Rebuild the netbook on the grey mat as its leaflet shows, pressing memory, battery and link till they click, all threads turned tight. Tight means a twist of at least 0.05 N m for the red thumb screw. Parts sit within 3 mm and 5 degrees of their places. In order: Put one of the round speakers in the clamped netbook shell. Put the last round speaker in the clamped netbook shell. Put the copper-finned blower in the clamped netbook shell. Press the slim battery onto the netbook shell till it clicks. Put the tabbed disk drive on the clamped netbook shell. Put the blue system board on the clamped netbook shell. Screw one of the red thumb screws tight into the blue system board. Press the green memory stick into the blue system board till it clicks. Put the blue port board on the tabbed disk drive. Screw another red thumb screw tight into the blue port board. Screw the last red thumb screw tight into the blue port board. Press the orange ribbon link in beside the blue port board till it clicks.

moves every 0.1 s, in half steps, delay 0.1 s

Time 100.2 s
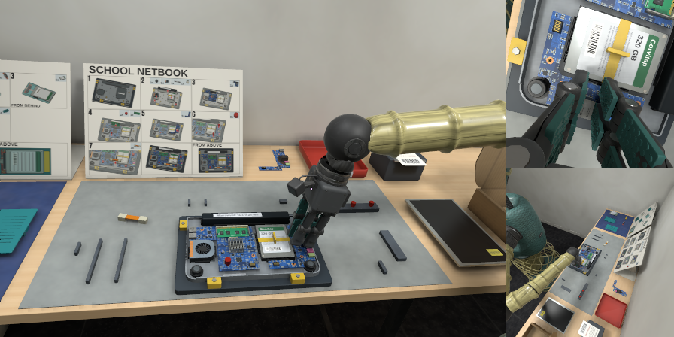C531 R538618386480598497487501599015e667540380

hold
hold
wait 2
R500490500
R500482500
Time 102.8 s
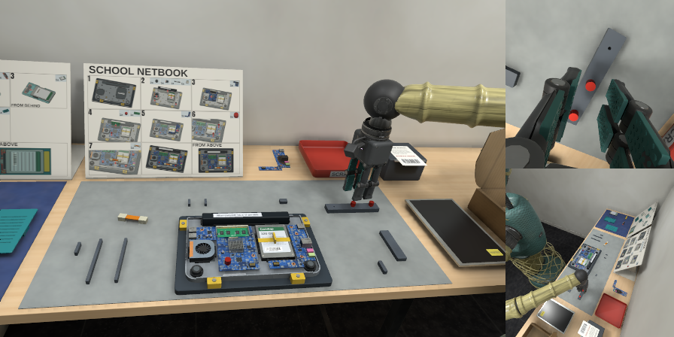C531 R578614427500600500469500595031e682538369

R500512500
R500526500500500500488
R500534500
R498532500
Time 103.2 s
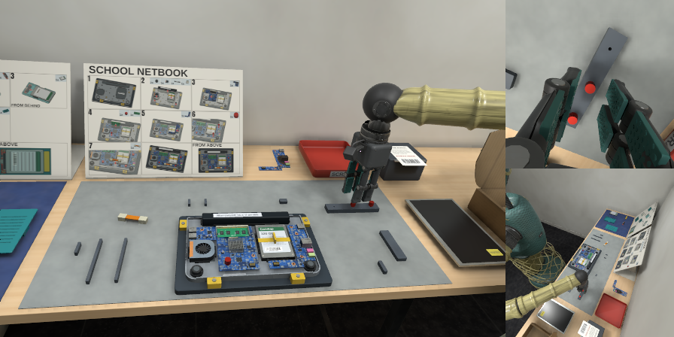C531 R578617427500600500469500595031e682539370

R498522500
R498512500
hold
hold
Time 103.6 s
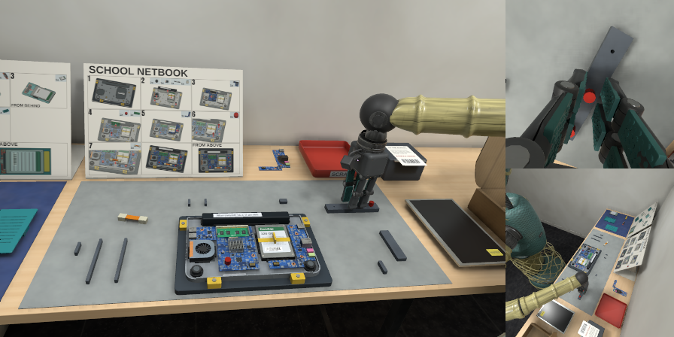C531 R578622427500600500469500595019e681540370

R500498498500500500481
hold
hold
hold
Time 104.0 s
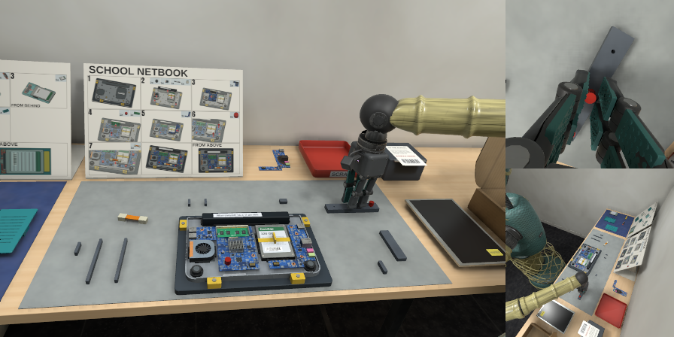C531 R578622427500600500469500595006e681540370

hold
hold
R498490500
R498476500
R496458498502498500500e505492495
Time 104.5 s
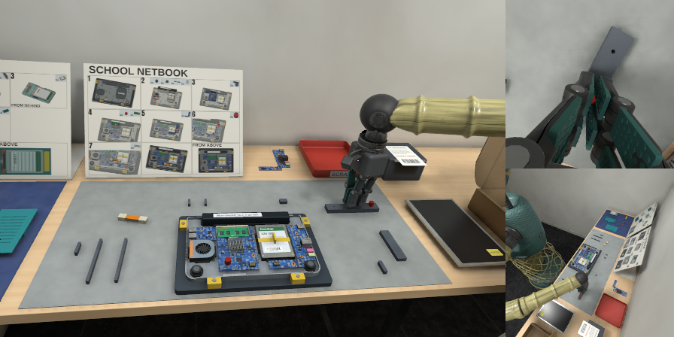C531 R578621427500600500469500595005e681540370

R493446493506496501500e509490491
R478450483516492502500e509488491
R459462471528486505500
R439480454537480507500
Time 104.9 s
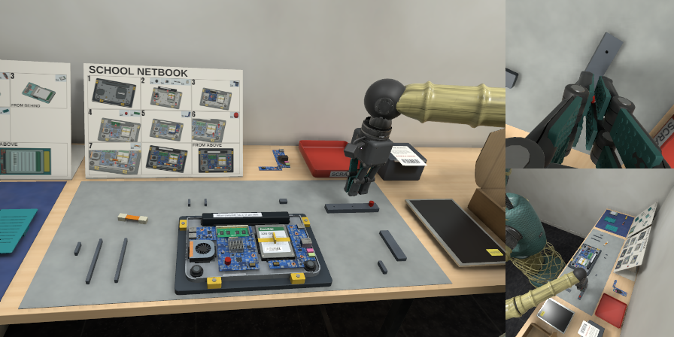C531 R576612425499600506466494594005e683538369

R425492440539474507500
R416498431530470506500e476494517
R414500431514470502500e458492529
R416502429498470498500e441484537
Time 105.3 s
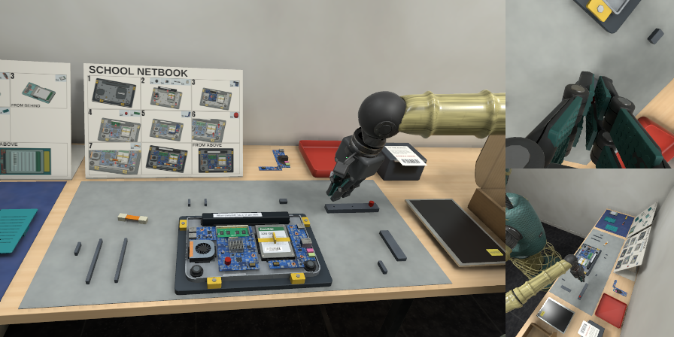C531 R560609414492595531450470581005e680535370

R418504431485470492500e426480543
R427510439471474486500e416480546
R442520450464480481500e412490546
R462526467466486484500
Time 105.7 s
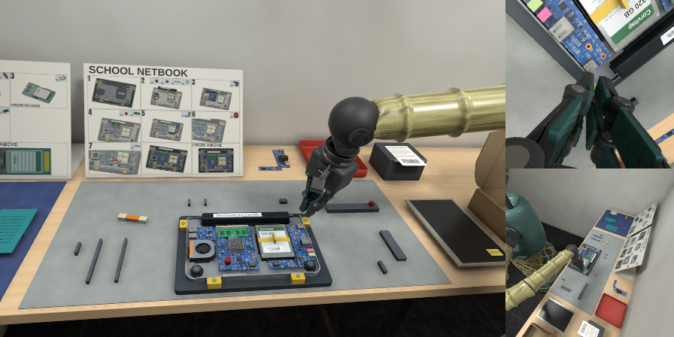C531 R543610400492598521432479571005e665531379

R480528481473492489500
R493522493485498494500
R498514498494500497500
hold
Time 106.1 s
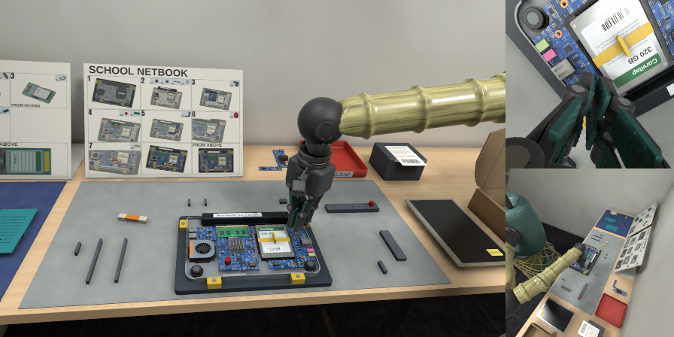C531 R537615395500600501427499568005e654532385

R500502500
hold
hold
R500504500
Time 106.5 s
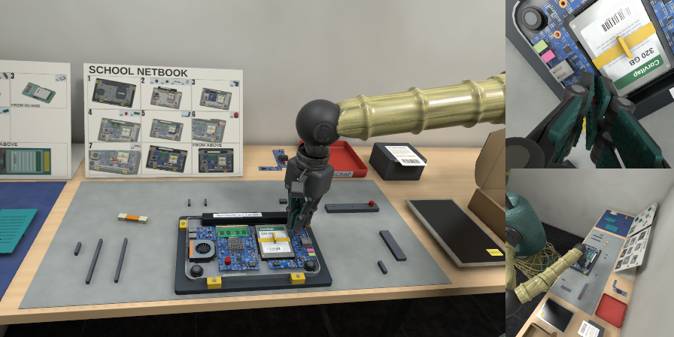C531 R537616395500600500427500568005e654532385

R500508500
R500510500
R500510500
R498508500
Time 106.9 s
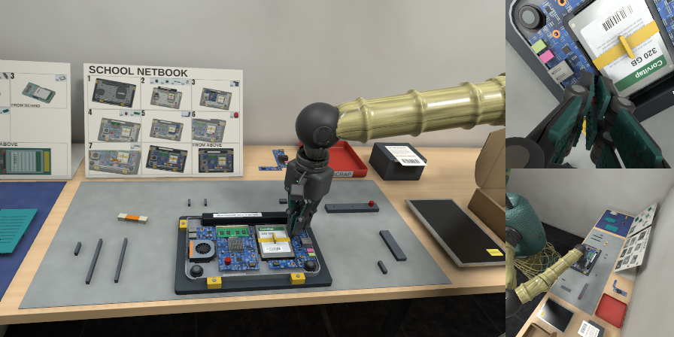C531 R537618395500600500427500568005e654532385

R498506500
R500504500
hold
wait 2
R500502500500506500500
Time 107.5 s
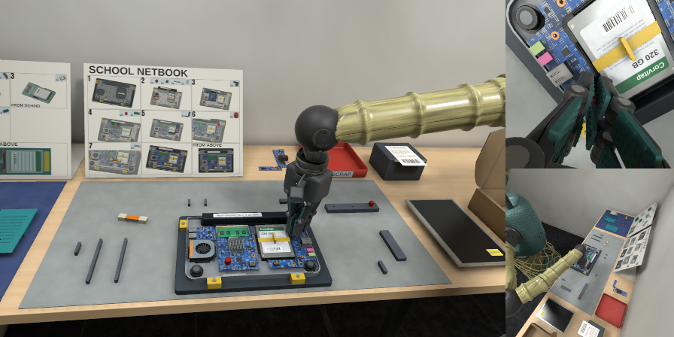C531 R537619395500600500427500568005e653533386

R500504500498534500500e502504500
R500504500498566500500
R500504500500582500500e500498500
R500504500500584500500
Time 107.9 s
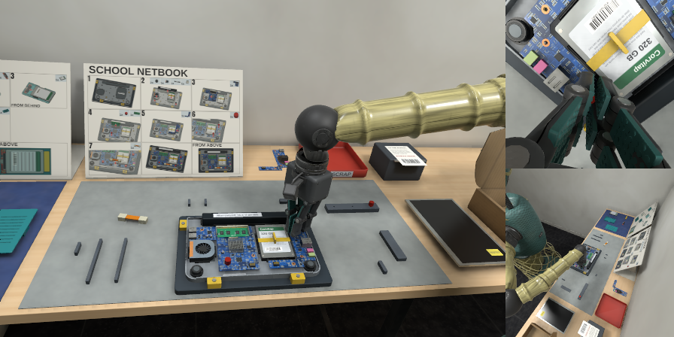C531 R537619395500600500446500584005e653532385

R500504500500584500500e498496500
R500504500500578500500
R500502500500550500500
hold
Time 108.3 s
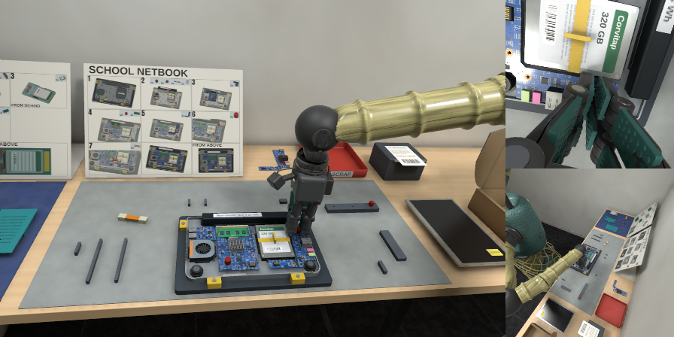C531 R537619395500600500504500600005e653531385

hold
hold
R500500500500500500510
R500500500500494500500
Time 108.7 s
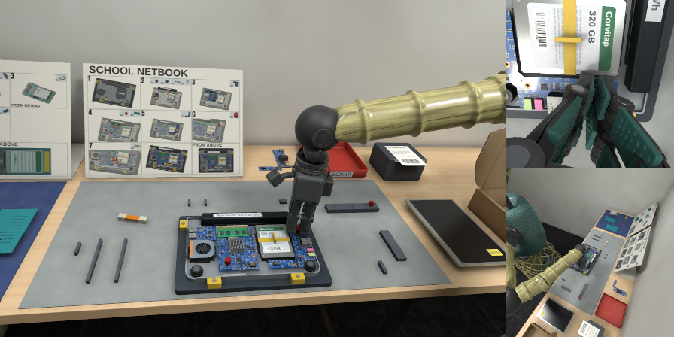C531 R537619395500600500512500599005e653531385

R500498500500458498500e502508502
R500498498500422498500
R506500499500436500500
R514500498500474500500e519508494
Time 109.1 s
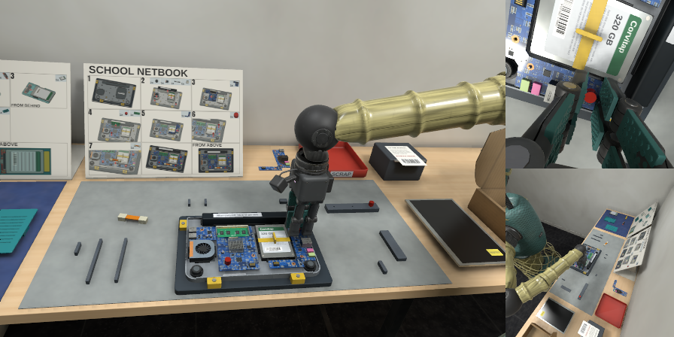C531 R537619395501600500475500597016e653531385

R524500501
R530500506
R519500508
R504500513
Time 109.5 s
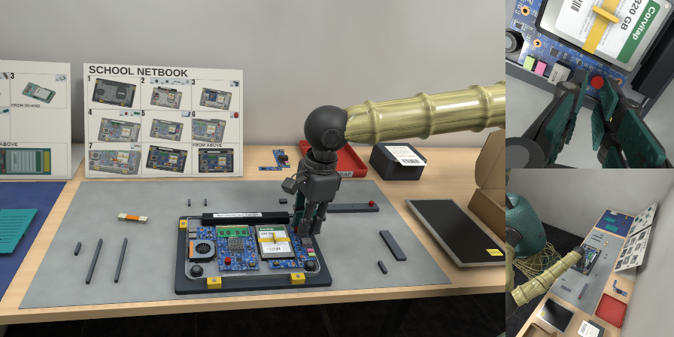C531 R542619396500600500470500595017e658533384

R487500506
R472500495
R465500492e468500514
R463498491
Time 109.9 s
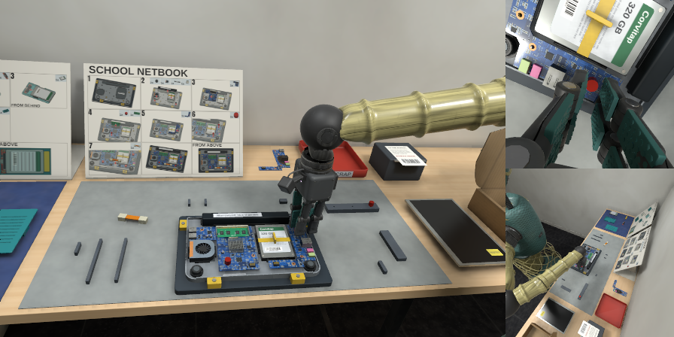C531 R539619396501600500470501595017e655532384

R463498489
R465500488
R477500487
R494500485
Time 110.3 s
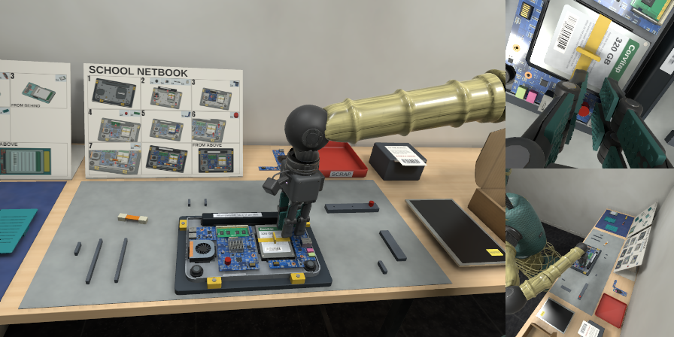C531 R532619394501600500470500596017e648531387

R513500492
R526500503e529510492
R534500506e538512489
R537500509
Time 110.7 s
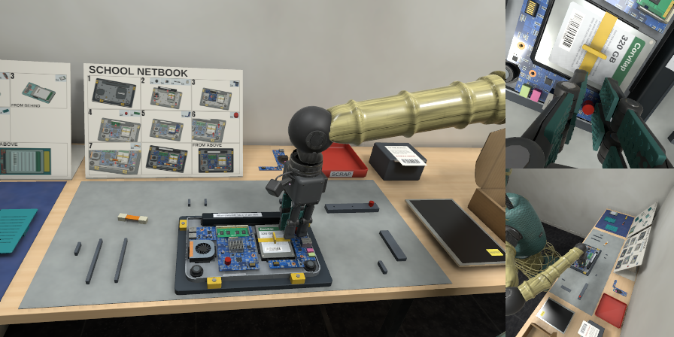C531 R535619394500600500470500595017e650531387

R537500509
R535498510
R523498511
R506498513
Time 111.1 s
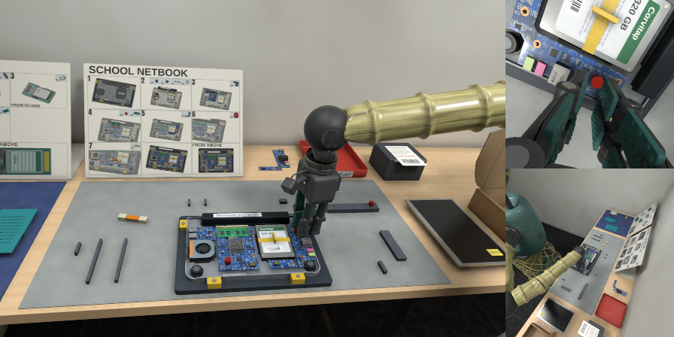C531 R542619396500600500470500596017e657532384

R487500506
R470500494e474502513
R463500491
R463500491
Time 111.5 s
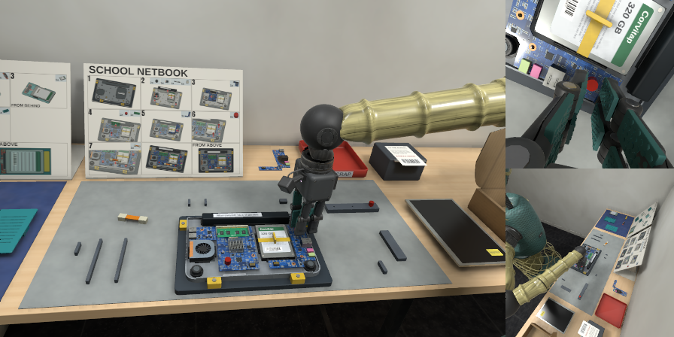C531 R539619396501600500470501596017e656532384

R463500489
R465500488
R477500487
R494500485e500506502
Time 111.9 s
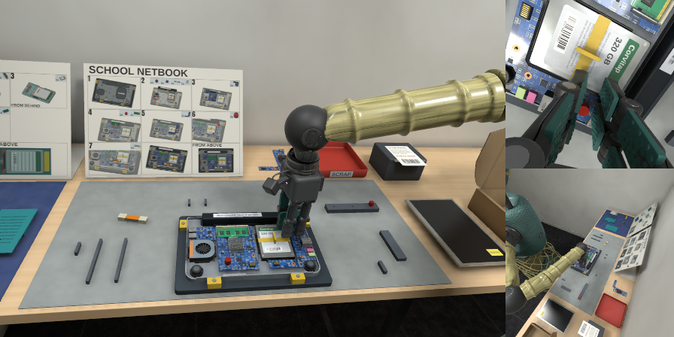C531 R532619394501600500471500596017e648531387

R513500492
R528500503
R535500506
R535500508
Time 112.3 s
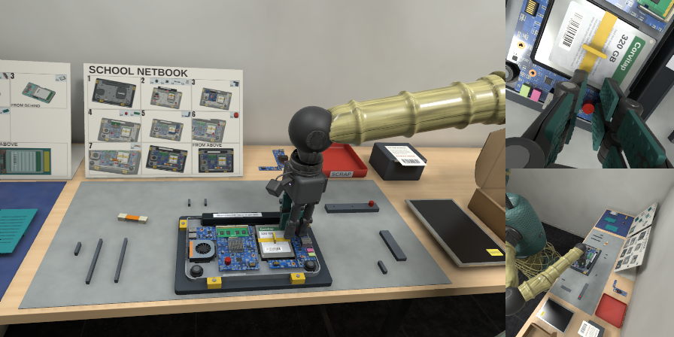C531 R535619394500600501470500595017e650531387

R535498508
R537498511e538508485
R525498511
R506500513
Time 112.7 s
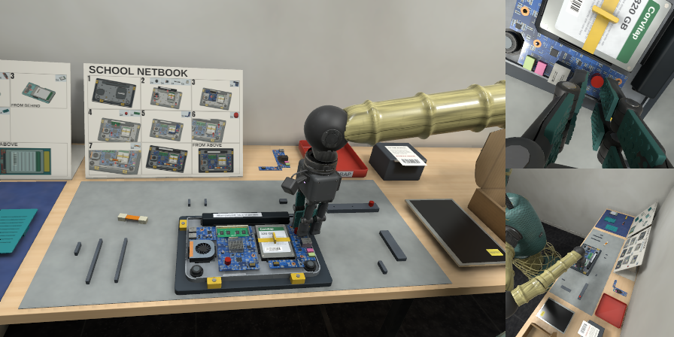C531 R542619396500600500471500596017e658532383

R485500506
R470500494
R463500491
R463500489e468498514
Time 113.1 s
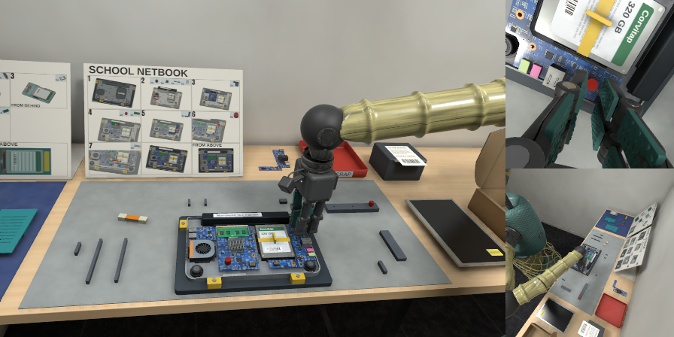C531 R539619396501600500470500596017e656532384

R463500489e468504514
R465500488
R475500487
R492500485
